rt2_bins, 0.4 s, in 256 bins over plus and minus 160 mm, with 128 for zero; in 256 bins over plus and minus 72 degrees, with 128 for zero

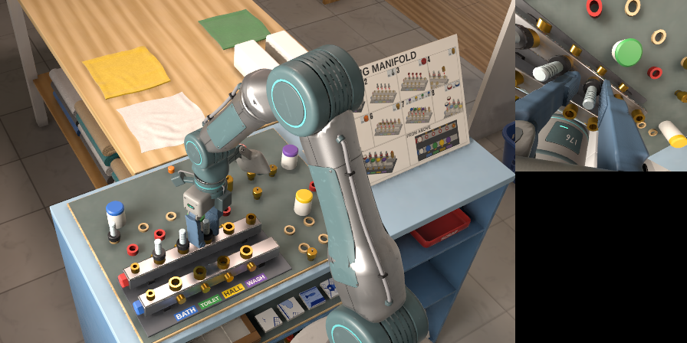R 476 65 79, -1 0 -100, 37 -93 0, 34. Base. Camera -330 502 1172, 59 -40 -70, -52 -85 5

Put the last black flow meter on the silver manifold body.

0 129 126 143 128 128 128 158 128 128 128
